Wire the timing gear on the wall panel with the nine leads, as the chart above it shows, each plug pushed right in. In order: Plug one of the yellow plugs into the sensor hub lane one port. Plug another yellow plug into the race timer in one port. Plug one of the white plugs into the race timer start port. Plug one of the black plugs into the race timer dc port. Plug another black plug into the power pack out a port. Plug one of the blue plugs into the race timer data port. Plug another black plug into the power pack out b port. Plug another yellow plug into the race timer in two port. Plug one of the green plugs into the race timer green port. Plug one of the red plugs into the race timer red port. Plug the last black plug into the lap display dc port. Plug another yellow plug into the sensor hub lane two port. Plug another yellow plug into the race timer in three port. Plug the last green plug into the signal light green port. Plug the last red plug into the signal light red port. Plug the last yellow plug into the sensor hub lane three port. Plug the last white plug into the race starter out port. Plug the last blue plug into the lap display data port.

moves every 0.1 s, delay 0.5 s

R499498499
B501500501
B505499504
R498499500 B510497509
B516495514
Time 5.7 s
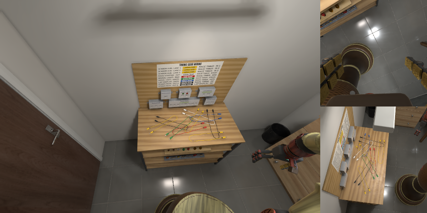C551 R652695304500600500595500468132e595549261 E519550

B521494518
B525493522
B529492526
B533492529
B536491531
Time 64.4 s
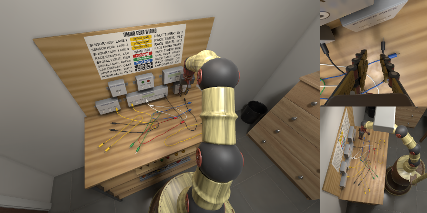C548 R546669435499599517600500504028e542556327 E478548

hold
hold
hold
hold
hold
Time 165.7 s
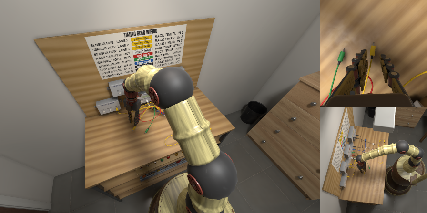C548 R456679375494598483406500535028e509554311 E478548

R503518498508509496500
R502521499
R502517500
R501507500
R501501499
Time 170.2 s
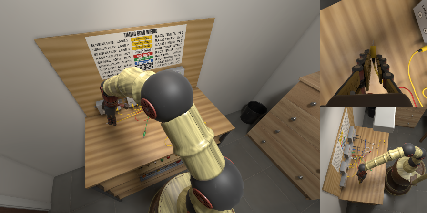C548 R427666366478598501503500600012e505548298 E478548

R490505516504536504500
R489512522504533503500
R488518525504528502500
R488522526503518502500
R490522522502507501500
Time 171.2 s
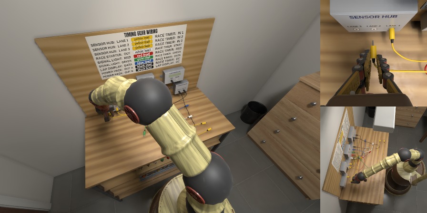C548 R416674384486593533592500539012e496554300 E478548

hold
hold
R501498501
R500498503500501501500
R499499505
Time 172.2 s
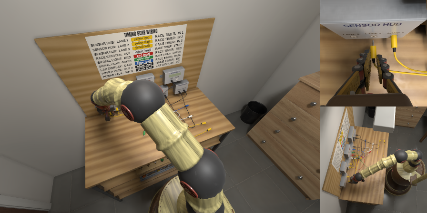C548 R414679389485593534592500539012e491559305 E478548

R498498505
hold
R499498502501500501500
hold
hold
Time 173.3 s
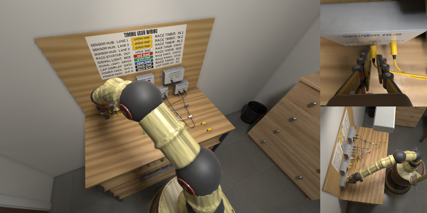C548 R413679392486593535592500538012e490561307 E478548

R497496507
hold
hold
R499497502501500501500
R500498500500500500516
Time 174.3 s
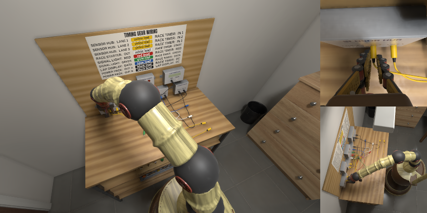C548 R412679394487593533592499539012e489562310 E478548

hold
hold
R503494497
R507488493
R516483489
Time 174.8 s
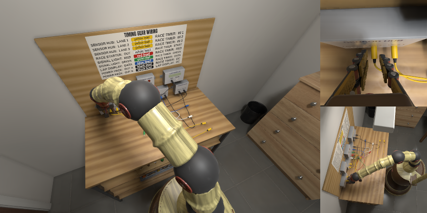C548 R412679394487593533592499539028e489562309 E478548

R526482487500501500500
R538484488499504500500
R547487489499507499500
R553491491499511499500
R555493492498514499500
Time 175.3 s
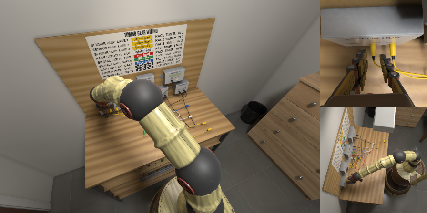C548 R414676392487593533592499539028e491560307 E478548

R555494493498515499500
R555495494498515499500
R556496495498516499500
R556497496497517499500
R556498496497517499500
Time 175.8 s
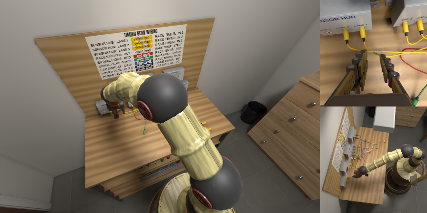C548 R436670387491594534596500527028e503550299 E478548

R556498496498517500500
R556498496498517500500
R556498497498517499500
R555499497498518499500
R555500497498518500500
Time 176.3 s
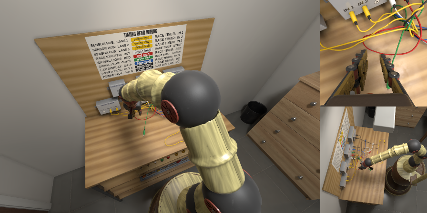C548 R464669384500595532600500499028e516545293 E478548

R556500498498518500500
R556500498498518500500
R556500498498518500500
R556500498498518500500
R556501498498519500500
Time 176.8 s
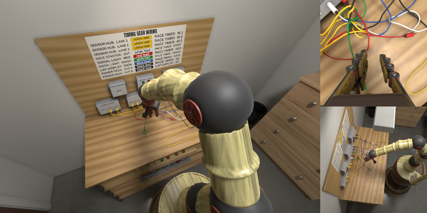C548 R493669382509596527595500469028e526542288 E478548

R555502498498519500500
R555502498499519500500
R555503498499520501500
R555503498499520501500
R555504499498520501500
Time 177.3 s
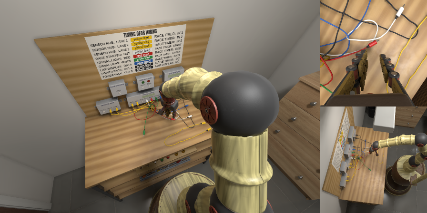C548 R522670382514597519580500440028e533541286 E478548

R554505499499521501500
R551506499499521501500
R544507498499518500500
R536508499499514500500
R523510499500508500500
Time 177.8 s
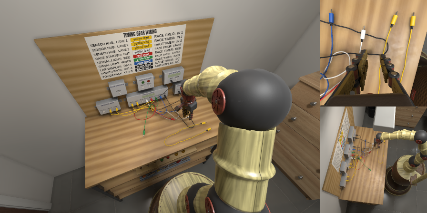C548 R550672381517598511554500416028e539541289 E478548

R512510499
R504506499500501499500
hold
hold
hold
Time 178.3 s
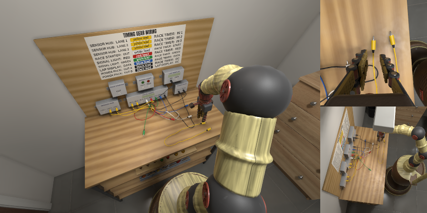C548 R573676381516599504526500403028e546544296 E478548

hold
hold
R499498499
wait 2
R499498499
hold
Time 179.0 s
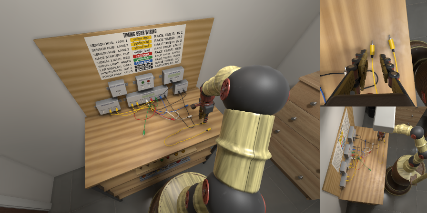C548 R574679381517599503524499403028e547545298 E478548

hold
R499505500501501500494
R499512502501502500500
R500518502500502500500
R500519501500502500500
R499518499
R499513499
R499509498
R500505499
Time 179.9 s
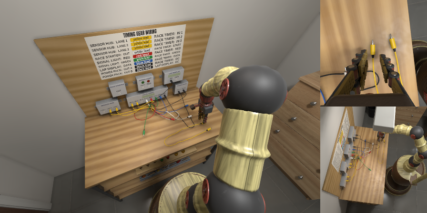C548 R574681382517599504523500403028e547546300 E478548

R500503499
R500501499
hold
R499500498500500500478
hold
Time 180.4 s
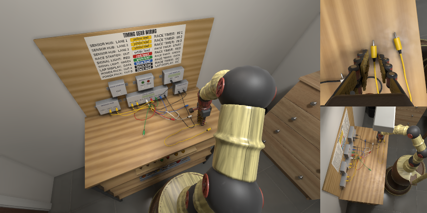C548 R574690382517599503521500402022e548549305 E478548

hold
hold
hold
R500500498
hold
hold
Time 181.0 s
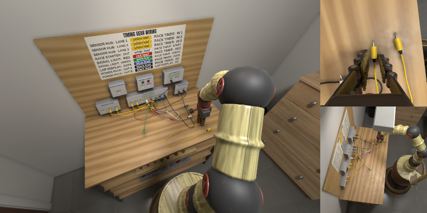C548 R574691382516599504521500402022e548550306 E478548

hold
hold
hold
hold
R499493498
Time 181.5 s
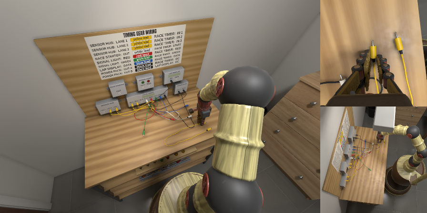C548 R574691382516599504521500402013e548550306 E478548

R498485497
R493474497500498499500
R486468494500494500500
R475465492500487500500
R465468489500480500500
R458472489500475500500
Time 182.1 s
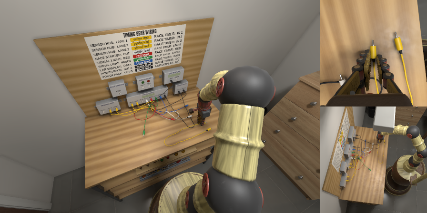C548 R574691382516599504521500402012e548549305 E478548

R455477490499473501500
R453481492499472501500
R452484493499471501500
R451486495499471501500
R451487497500471501500
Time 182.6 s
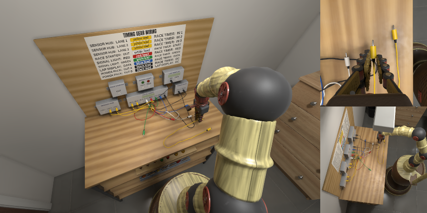C548 R564676379517598507538500408012e543543292 E478548

R451489499500471501500
R451490501499471501500
R450491504499471501500
R450491507500471502500
R451492510500471502500
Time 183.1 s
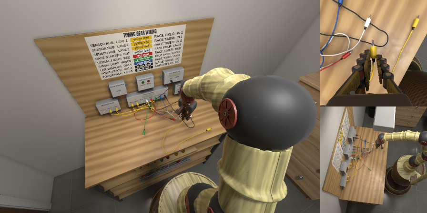C548 R540666375512598514579499438012e538539280 E478548

R451492514500472501500
R451494518500474501500
R452495522500476501500
R454497527500480501500
R456499532500485501500
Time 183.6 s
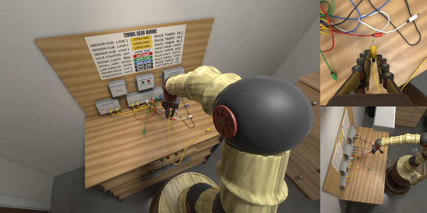C548 R514661376503598517599499486012e535538279 E478548

R460502537500492502500
R465507540
R473516541501499501500
R480525538
R488530527
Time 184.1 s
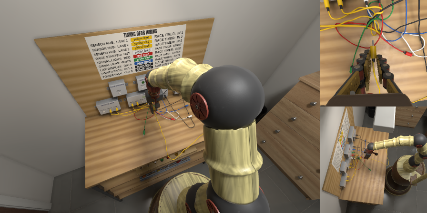C548 R488659386496599516595499531012e528540291 E478548

R496532515
R501526505
R502518501
R501509500
hold
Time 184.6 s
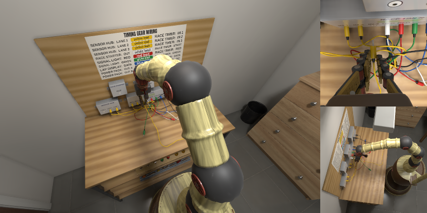C548 R471666406494599515593500538012e516550311 E478548

hold
hold
hold
hold
R501499500
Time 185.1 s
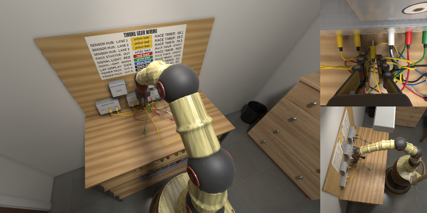C548 R470678410494599516593500538012e513556317 E478548

R501499502
R500499505499499500500
R500499506
R499499505
R499499504
R499498504
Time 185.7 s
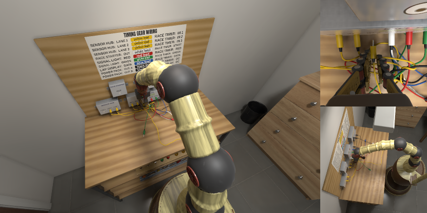C548 R470678410494599516593500538012e513556317 E478548

R498498505
R498498506
R498498505501500501500
hold
R499498502
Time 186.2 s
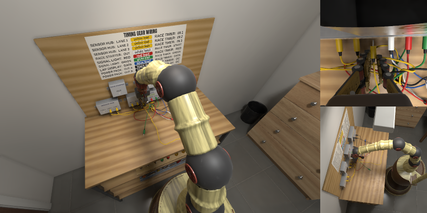C548 R469678413494599514592500539012e512557320 E478548

hold
hold
R498498503
R498498505
R497497506502499501500
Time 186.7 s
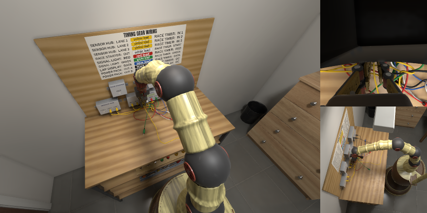C548 R468678415494599514592500538012e512559322 E478548

R497497506
R496496507503500501500
R496496508
R496496508
hold
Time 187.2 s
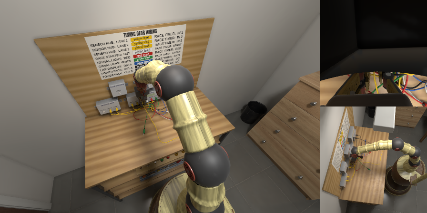C548 R468678416494599514592500538012e511559322 E478548

R498496505
hold
hold
R499497502501500501500
R499498500500500500516
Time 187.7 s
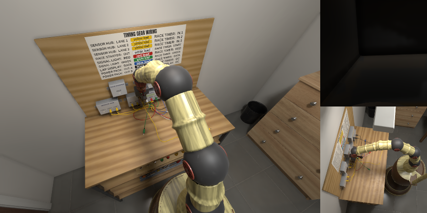C548 R467678417494599515592499538012e511560323 E478548

R500498499
hold
hold
R500498500
hold
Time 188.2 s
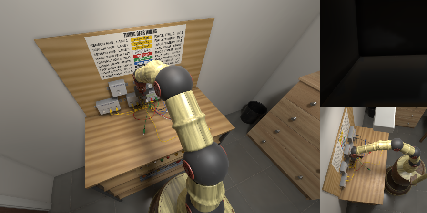C548 R467678417494599515592499539012e511560323 E478548

hold
hold
R502492498
R503485495
R504475491
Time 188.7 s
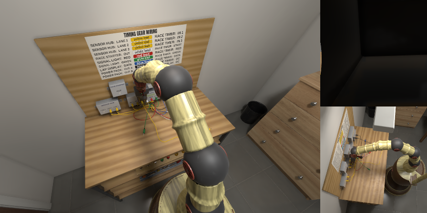C548 R467678417495599515592499539026e511559323 E478548

R506469484500499501500
R509466475500495500500
R511470467499488500500
R509479467499477499500
R508489470498468499500
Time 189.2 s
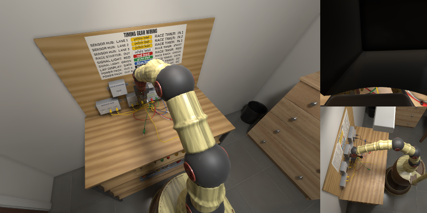C548 R468675415494599515592499539028e512558321 E478548

R506496474497464498500
R504499477497463498500
R503501478498463498500
R504502478499463498500
R503502479499463498500
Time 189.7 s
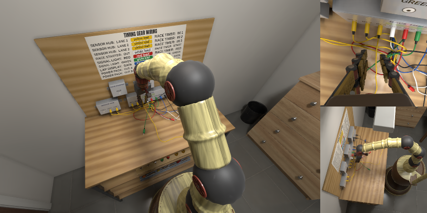C548 R471661402491599513580499560028e518548308 E478548

R502503481499463498500
R502505482499463497500
R502505482500463497500
R501505483501463498500
R501506483501463498500
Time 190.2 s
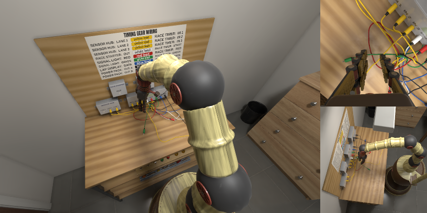C548 R473661390489599504525499597028e521545302 E478548

R501507484501463498500
R501508485501463498500
R500508485501463499500
R500509485501463499500
R500509486502464499500
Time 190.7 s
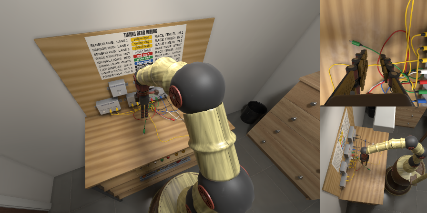C548 R474665380494600498458500591028e520545300 E478548

R500510488502465499500
R500512489502469499500
R500514491501476500500
R500514494501486500500
R500511497
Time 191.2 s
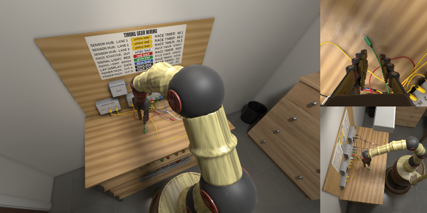C548 R473670373499600497410500543028e519545298 E478548

R501506498500499501500
R501501499
hold
hold
hold
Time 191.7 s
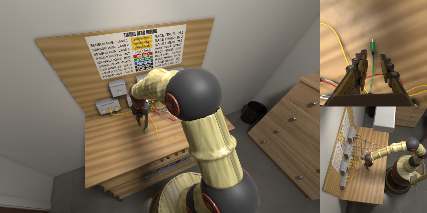C548 R473678368501600500400501501028e518546297 E478548

hold
R502499500
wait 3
R503505500500500500494
R504511501
R503517501
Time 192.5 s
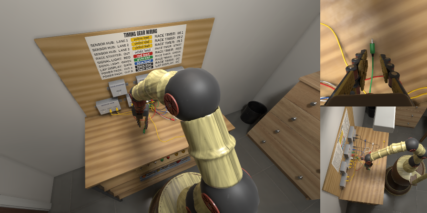C548 R473679368500600500400500501028e518546297 E478548

R502518501
R502517499
R501513499
R501508499
R501504500
R501501500
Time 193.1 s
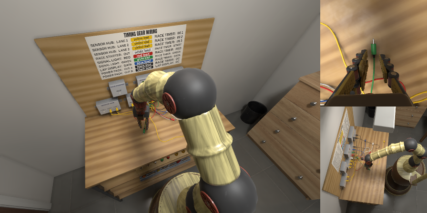C548 R473684369500600500400500501024e516548300 E478548

hold
hold
R501498499500500500477
hold
hold
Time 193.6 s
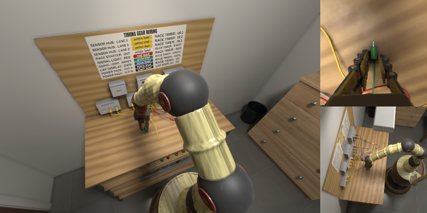C548 R474691369500600500400500501022e515550303 E478548

hold
hold
hold
hold
hold
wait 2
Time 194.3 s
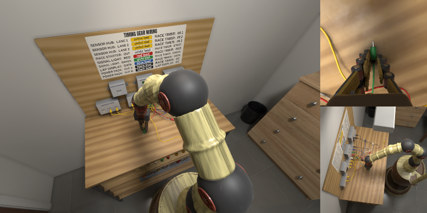C548 R474691369500600500400500501013e514550303 E478548

R501492500
R501484500500501500500
R502473501500504500500
R502466501500509500500
R502462504500520500500
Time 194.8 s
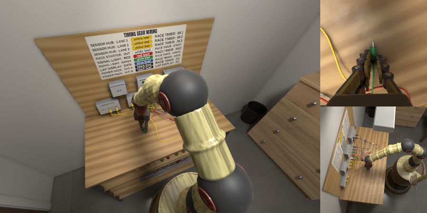C548 R474691369500600500400500501012e514550303 E478548

R502463505499530500500
R502468507498535500500
R502472508498537501500
R502476508499538501500
R503477508499538501500
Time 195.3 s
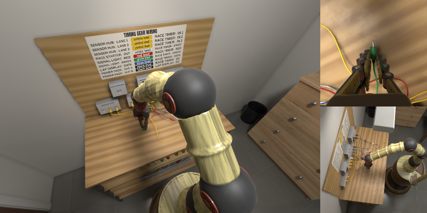C548 R474681369500600500400500508012e517547299 E478548

R503479508499538500500
R504481509499538501500
R503482510500538501500
R503482510500538501500
R504483510500538501500
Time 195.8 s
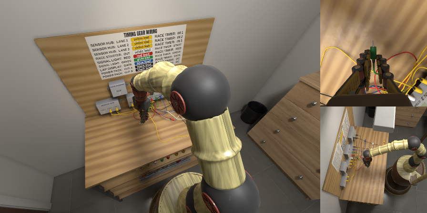C548 R474666373498600498424500565012e521543295 E478548

R504484512500538501500
R504484513500538501500
R504484514500538501500
R504485515500538501500
R504486517501538501500
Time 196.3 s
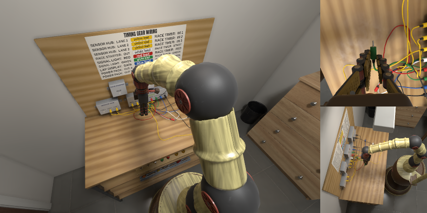C548 R475656378496600499484500599012e523542294 E478548

R504486519501538501500
R504486523501536501500
R503487533501530500500
R502490542501522500500
R500497542500512500500
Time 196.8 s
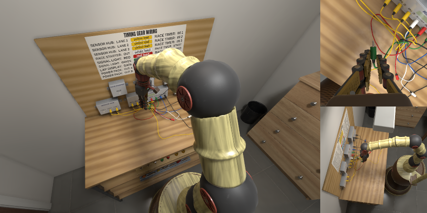C548 R477648385495600503552500586012e523541295 E478548

R498503536
R496505526
R497504516
R499502506
hold
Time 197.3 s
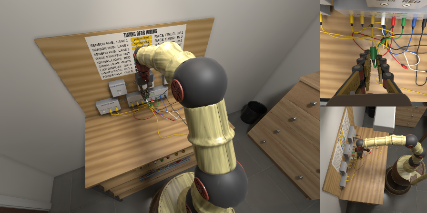C548 R477642401497600506590500543012e521544305 E478548

R501498499
hold
R501499500
R501499502
R500498504
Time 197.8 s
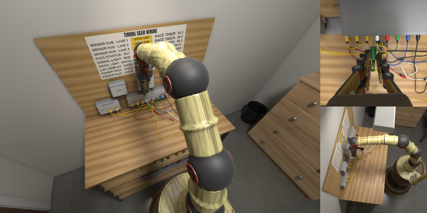C548 R476645413497600506592500540012e518550314 E478548

R500498505
R499498505
R499498504
R499498504
R499498504
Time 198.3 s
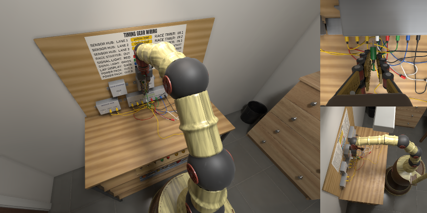C548 R475645414497600506592500540012e517550315 E478548

R499498505
R499498505
R499499504501500501500
hold
hold
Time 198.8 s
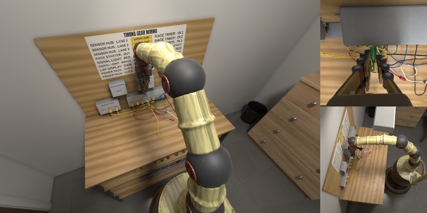C548 R474645416497600506592500540012e517552317 E478548

hold
R500498502
R499498504
R498497506502500501500
R498497507
